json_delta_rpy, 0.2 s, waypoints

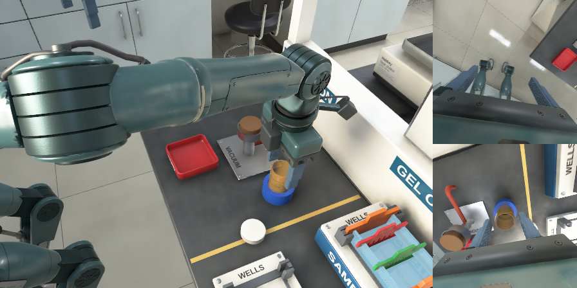R 523 -503 76, 1 0 -100, -36 -93 0, 58. L 416 -30 238, 0 0 -100, 0 -100 0, 110. Camera 177 -715 554, 45 51 -73, 74 -67 -1

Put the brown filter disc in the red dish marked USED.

{"right": {"position": {"x": 14.0, "y": 54.0, "z": 49.9}, "rotation": {"roll": 0.0, "pitch": 0.1, "yaw": 0.0}}}
